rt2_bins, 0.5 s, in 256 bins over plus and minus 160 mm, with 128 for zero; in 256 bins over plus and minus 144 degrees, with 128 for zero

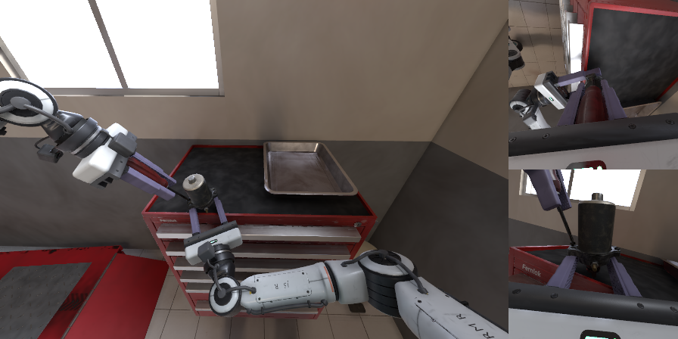R 530 163 33, 90 41 16, 40 -91 9, 55. L 482 225 112, 29 -44 -85, 95 26 19, 32. Camera 159 2 389, 83 2 -56, 2 -100 0

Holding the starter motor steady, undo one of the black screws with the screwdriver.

0 128 128 128 128 128 128 166 128 128 130 146 115 89 252
